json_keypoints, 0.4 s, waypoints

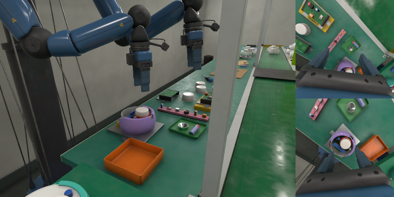R 441 79 188, 0 1 -100, 81 -59 -1, 64. L 575 252 242, 11 -3 -99, 50 -86 8, 94. Base. Camera 798 -455 383, -49 79 -36, 85 52 -2
{"right": {"points": [440.9, 78.3, 307.9, 406.6, 103.8, 188.2, 474.5, 54.5, 187.7]}, "left": {"points": [561.7, 254.9, 360.9, 603.2, 202.4, 246.2, 546.3, 300.7, 237.2]}, "base": [0.0, 0.0, 0.000]}

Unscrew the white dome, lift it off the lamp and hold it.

{"right": {"points": [441.5, 78.4, 248.2, 407.2, 104.0, 128.5, 475.2, 54.6, 128.0]}, "left": {"points": [562.1, 255.0, 301.2, 603.6, 202.5, 186.4, 546.7, 300.9, 177.5]}, "base": [-0.1, 0.1, 0.000]}
